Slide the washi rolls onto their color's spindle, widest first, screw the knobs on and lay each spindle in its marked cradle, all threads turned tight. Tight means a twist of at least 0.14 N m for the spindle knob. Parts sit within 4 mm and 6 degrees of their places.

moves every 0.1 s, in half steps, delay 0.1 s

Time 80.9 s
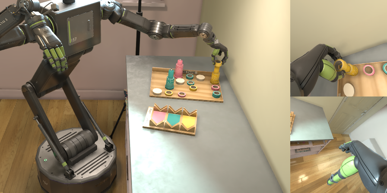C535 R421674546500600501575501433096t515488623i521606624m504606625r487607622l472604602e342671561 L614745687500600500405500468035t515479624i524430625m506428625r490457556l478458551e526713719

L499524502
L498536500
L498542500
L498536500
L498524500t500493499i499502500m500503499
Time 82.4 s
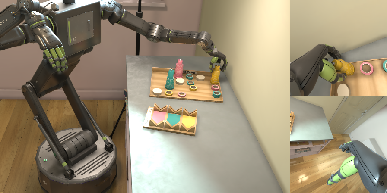C535 R421674546500600501575501433096t515488623i521606624m504606625r487607622l472604602e342671561 L614756687500600500405500468053t515487624i524420625m506419625r490459564l478460557e525717719

Lr500500502
Lr500500502
Ll501500502
Lr500501501
L498494500r500501501
L498478500l500501501
L497460495500502500500
L496444472500510500500
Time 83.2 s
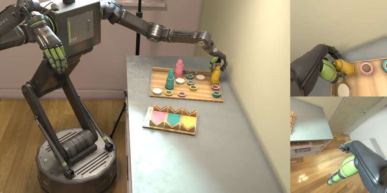C535 R421674546500600501575501433096t515488623i521606624m504606625r487607622l472604602e342671561 L614755687500600500405500468053t515487624i524420625m507419625r490460566l479461559e525716719

L492444448500518500500
L491474426500524500500
L490512414500528500500e503498462
L491536410500530500500
L492544414500530500500
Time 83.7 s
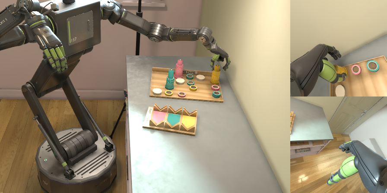C535 R421674546500600501575501433096t515488623i521606624m504606625r487607622l472604602e342671561 L613747672500600500401500485053t515487624i524420625m507419625r490460566l478461560e527713712

L492552422500526500500
L493556434500522500500
L494552458500514498500
L498544482498506499500
L500526498
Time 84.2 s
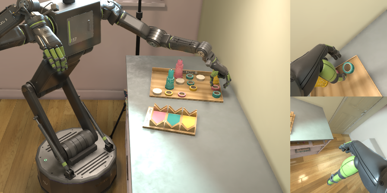C535 R421675546500600501575501433096t515488623i521606624m504606625r487607622l472604602e341671561 L611761653500600501400500507053t515487624i524420625m507419625r490460566l478461560e525716701

hold
hold
hold
L499510502
L499522502
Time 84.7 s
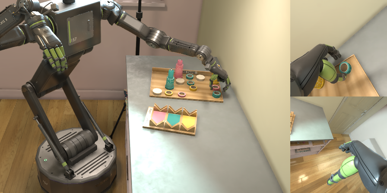C535 R421674546500600501575501433096t515488623i521606624m504606625r487607622l472604602e341671561 L611766652500600500400500508053t515487624i524420625m507419625r490460566l478461560e524717700

L499528502
L499524502t500494500i500506500m500506500
L499520502t500497500i500501500m500501500
L499512502t500493500i500503500m500503500r500500498l501499499
L497506503t500496500i500505500m500505500r500500499l501500500
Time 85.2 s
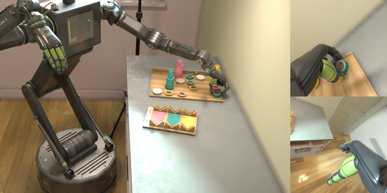C535 R421674546500600501575501433096t515488623i521606624m504606625r487607622l472604602e341671561 L611772652500600500400500508046t515484624i524422625m507422625r490460566l478461560e524718698

Lt500496500i500505500m500505500r500500501
L497498503t500497500i500505500m500505500r500500501
Lt500499500i499500500m500501500
Lt500493499i499502500m500502499r500500498l500500498
Lt501488498i499504499m499504498r500500497l500500497
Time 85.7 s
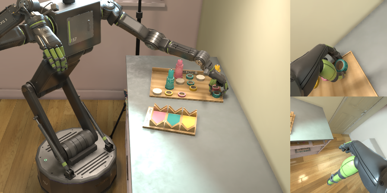C535 R421674546500600501575501433096t515488623i521606624m504606625r487607622l472604602e341671561 L610773653500600500400500508039t515480624i523427625m507426625r490460566l479461560e523719699

Lt501488497i500505499m499505498r500500497l501500497
Lt501488498i500507499m500507499r500500497l501499497
L498494500t500493499i500504499m500505499r500500497
L490480502500502500500r500500497l500500498
L481466507500504500500r500500497l500500498
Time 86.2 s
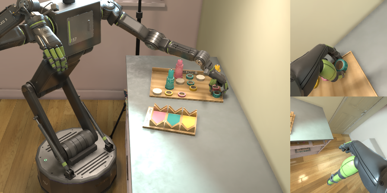C535 R421674546500600501575501433096t515488623i521606624m504606625r487607622l472604602e341671561 L610772652500600500400500508036t515479624i524429625m506427625r490460561l479460555e523718699

L457460516500510500500t500492499l500500498
L429456523500516500500t500491498r500499497l500499498
L416454528500520500500e485522594
L416452526500520502500t500490498i499504500m500505499l500499498
L414454526500520502500t500489498i499505500m500506499r500499499
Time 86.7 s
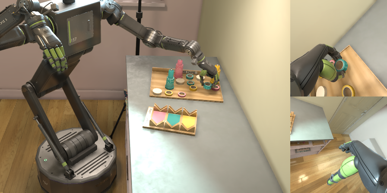C535 R421674546500600501575501433096t515488623i521606624m504606625r487607622l472604602e341671561 L595760657501600500402501520036t515479624i524428625m506427625r490459558l479460553e520724717

L414454526500518502500t500488498l500499499
L414454526500518502500i500506499m500507498r499499499
L416454526500520502500t500488498r499499499
L416454526500520502500r500499499
L416452526500520502500
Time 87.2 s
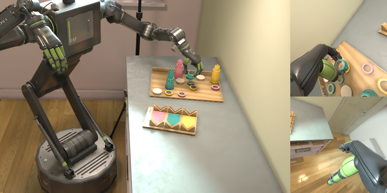C535 R421674546500600501575501433096t515488623i521606624m504606625r487607622l472604602e342671561 L572748664501600500407501537035t515478624i524429625m506427625r490458556l478459551e516724737

L416454526500518502500
L422456525500518502500
L437466519500514502500
L454476513500510502500e495476530
L477486507500506502500
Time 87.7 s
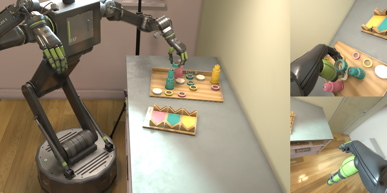C535 R421674546500600501575501433096t515488623i521606624m504606625r487607622l472604602e342671561 L552737670500600500414500551035t515478624i524429625m506427625r490458556l478459551e513717751

Lt500491499i499504499m500505499r499499500
hold
hold
L489510496i499503499
L480522492
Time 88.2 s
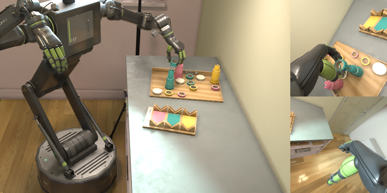C535 R421674546500600501575501433096t515488623i521606624m504606625r487607622l472604602e342671561 L550737670500600500415500552036t515479625i523429625m506427625r490457556l478458551e512715753

L482528494
L491528496
L496526499
L498520500
L498520500
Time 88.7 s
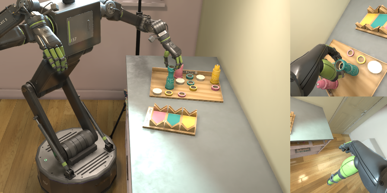C535 R421674546500600501575501433096t515488623i521606624m504606625r487607622l472604602e342671561 L547744669500600500415500552036t515479625i523429625m506427625r490457556l478458551e510718753

L500524500
L500534502
L500542500
L500536500
L500524502t500493499i500503500m500504499
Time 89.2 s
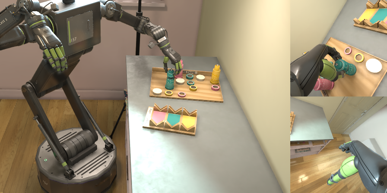C535 R421674546500600501575501433096t515488623i521606624m504606625r487607622l472604602e342671561 L547753669500600500415499552036t515479625i523429625m506427625r490457556l478458551e507721754

L499512502t500498500i500501500m500501500
Lt500501500i500499500m500499500
Lt500503500i500497500m500497500
L500498500t500505500i500495500m500495500
Lt500508500i500492500m500492500r500502503l500501501
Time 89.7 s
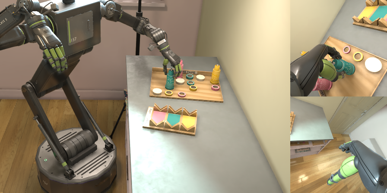C535 R421674546500600501575501433096t515488623i521606624m504606625r487607622l472604602e342671561 L547756669500600500415500552042t515482625i523426625m506424625r490457556l478458551e506722754

Lt500506500i500494500m500495500r501503504l501502505
Lt500503500m500498500r500502507l500501504
Ll500501503
Lr500500504l500500502
hold
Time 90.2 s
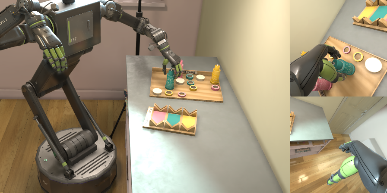C535 R421674546500600501575501433096t515488623i521606624m504606625r487607622l472604602e342671561 L547756669500600500415500552053t515487625i523420625m506419625r490460563l478460556e506722754

Lr500500502l501500502
Lr500500502
Ll500500502
hold
L500496502l500500501
L500480502
L500458502
L506434501
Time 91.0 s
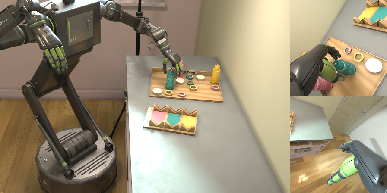C535 R421674546500600501575501433096t515488623i521606624m504606625r487607622l472604602e342671561 L547751669500600500415500552053t515487625i523420625m506419625r490460566l478461559e507721754

L518424500
L549454499
L580492498
L594518497
L594528497
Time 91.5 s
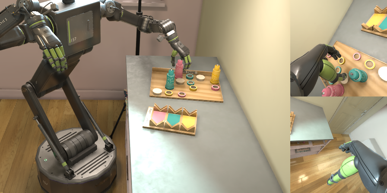C535 R421674546500600500575501433096t515488623i521606624m504606625r487607622l472604602e342671561 L560742668500600500415499552053t515487625i523420625m506419625r490460566l478461559e513718749

L588538498
L577550496
L551568498
L525582500
L506574501
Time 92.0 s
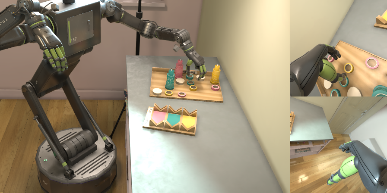C535 R421674546500600501575501433096t515488623i521606624m504606625r487607622l472604602e342671561 L579757667499600500415499553053t515487625i523420625m506419625r490460566l478461559e515722740

L500552502
L499526502
hold
hold
hold
hold
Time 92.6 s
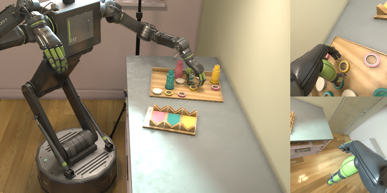C535 R421674546500600501575501433096t515488623i521606624m504606625r487607622l472604602e342671561 L580767667500600500415500552053t515487625i523420625m506419625r490460566l478461559e513726740

hold
L500508500
L500520500
L498526500
L499524502t500494500i500506500m500506500
L499518502t500498499i500501500m500501499
L498512500t501494499i500503500m500503499r500500499
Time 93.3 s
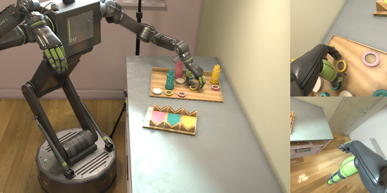C535 R421674546500600501575501433096t515488623i521606624m504606625r487607622l472604602e342671561 L580772667500600500415500552051t515486625i523421625m506420625r490460566l478461559e512728739

L500506500t500495500i500505500m500505500r500500499
Lt500496500i500505500m500504500r500499500
Lt500497500i500505500m500504500r500500501
Lt500499500i500501500m500501500
Lt500496500i500501500m500502500r500500499
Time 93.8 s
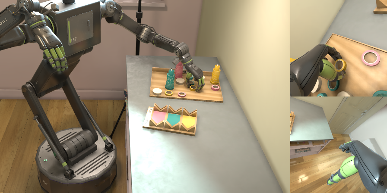C535 R421674546500600501575501433096t515488623i521606624m504606625r487607622l472604602e342671561 L580774667500600500415500552038t515480624i523428625m506426625r490460566l478461559e511728738

Lt501491498i500503499m500504499r500500497l501500498
Lt501490498i500504499m500505499
Lt500489498i500506499m500506499r500500497l501499497
L499494502r500500497
L499478502i499506499m500507498r500500497l500500498
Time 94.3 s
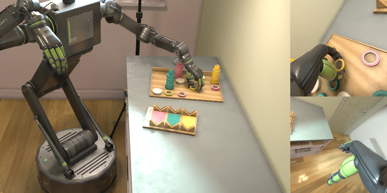C535 R421674546500600501575501433096t515488623i521606624m504606625r487607622l472604602e342671561 L580774667500600500415500553034t515477624i524429625m506427625r490460563l479460556e511728738

L501458504t501489498r500500497l500500498
L512432509r500500497l500500498
L524416517l500499498
L541416527r500499497l500499498
L554430537
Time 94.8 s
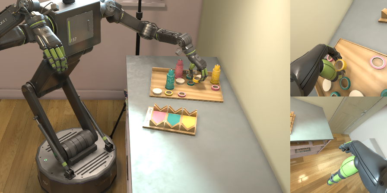C535 R421674546500600501575501433096t515488623i521606624m504606625r487607622l472604602e342671561 L584758669500600500415500553034t515477624i523429625m506428625r490460559l478459553e515723740

L565438542l500499498
L572444545
L573448547r499499499
L573448547
L572448545
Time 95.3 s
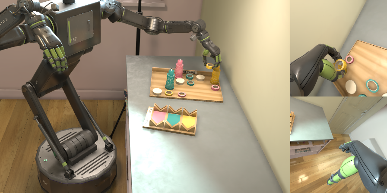C535 R421674546500600500575501433096t515488623i521606624m504606625r487607622l472604602e342671561 L603743681499600500415499553034t515477624i523429625m506428625r490458556l478458551e522714736

L567454542500498498500r500498499
L549478532
L530502522
L512508509
hold
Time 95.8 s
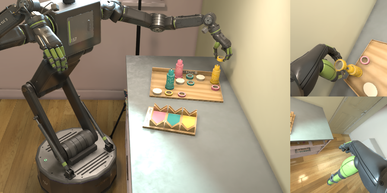C535 R421674546500600500575501433096t515488623i521606624m504606625r487607622l472604602e342671561 L617738689500600500415500552034t515477624i523429625m506428625r490457556l478458551e528705727

hold
L499498502
hold
L498498500
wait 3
L498496499
hold
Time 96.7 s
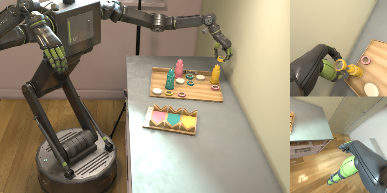C535 R421674546500600501575501433096t515488623i521606624m504606625r487607622l472604602e342671561 L617738689500600500415500552034t515477624i523429625m506428625r490457556l478458551e528705727

hold
hold
L485508499
L477520497
L479528499
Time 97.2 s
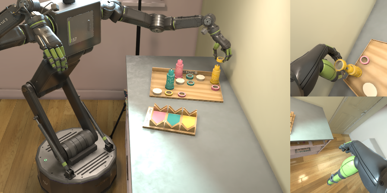C535 R421674546500600501575501433096t515488623i521606624m504606625r487607622l472604602e342671561 L615739688500600500415500552034t515477624i523429625m506428625r490457556l478458551e528706728

L487528499
L494524499
L496520499
L498522500
L498526500
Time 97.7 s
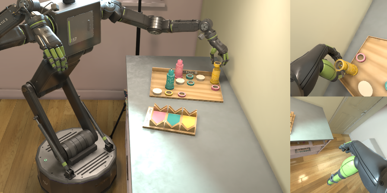C535 R421674546500600501575501433096t515488623i521606624m504606625r487607622l472604602e342671561 L613747688500600500414500552034t515477624i523429625m506428625r490457556l478458551e525710731

L498526500
L498522500t501491499i500504500m500505499
L498512500t500497500i500501500m500502500
Lt500501500i500499500m500499500
Lt500503500i500497500m500497500
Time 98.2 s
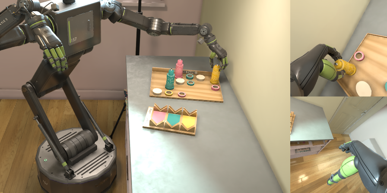C535 R421674546500600500575501433096t515488623i521606624m504606625r487607622l472604602e342671561 L613753688500600500415500552035t515478625i524429625m507427625r490457556l478458551e524712730

Lt500505500i500495500m500495500
Lt500508500i500492500m500492500r500502504l501502503
Lm500495500l500501503
Lt500504500r500502507l501502505
Lr500500504l500501503
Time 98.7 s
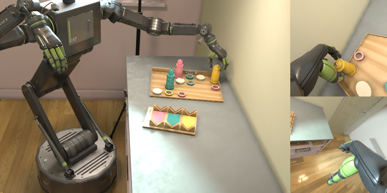C535 R421674546500600500575501433096t515488623i521606624m504606625r487607622l472604602e342671561 L613753688500600500415500552052t515487624i524420625m507420625r490459560l478460554e524713730

Lr500500504
Lr500500502l500500502
Lr500500502
Lr500500502
Ll501500502
Lr500501501
L498494500r500501501
L500476500
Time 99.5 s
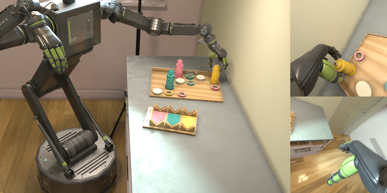C535 R421674546500600501575501433096t515488623i521606624m504606625r487607622l472604602e342671561 L613752688500600500414500552052t515487625i524420625m507420625r490459566l479461559e524712730

L501456494
L506448472497496495500
L512458446494490491500
L518498428493488489500
L520542426493488487500
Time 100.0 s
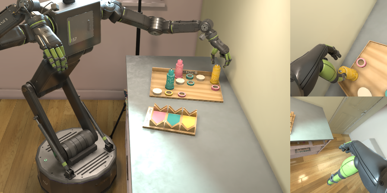C535 R421674546500600500575501433096t515488623i521606624m504606625r487607622l472604602e342671561 L615743682504600498413504549052t515487625i524420625m507420625r490460566l479461559e526710727

L516572437495490489500
L512582456496492491500
L507572476
L500554492
L498526500
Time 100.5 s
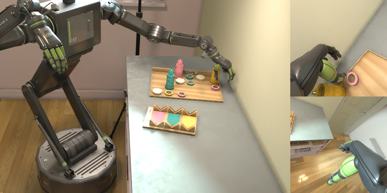C535 R421674546500600501575501433096t515488623i521606624m504606625r487607622l472604602e342671561 L620761667512599494410513541052t515487625i524420625m507420625r490460566l479461559e525717715

L498508500
hold
hold
L499510502
L499522502
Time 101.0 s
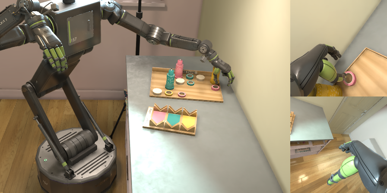C535 R421674546500600501575501433096t515488623i521606624m504606625r487607622l472604602e341671561 L620765666512599494410514541052t515487625i524420625m507420625r490460566l479461559e525718714

L499526502
L500520500
L500518500
L498516500
L489510498
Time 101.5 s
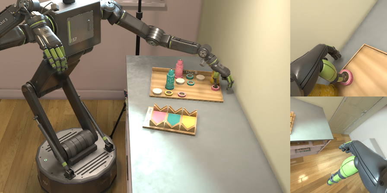C535 R421674546500600501575501433096t515488623i521606624m504606625r487607622l472604602e342671561 L620771666512599494410513541052t515487625i524420625m507420625r490460566l479461559e524719711

L480502494
L478496493
L476496493
L476498493
L478498493
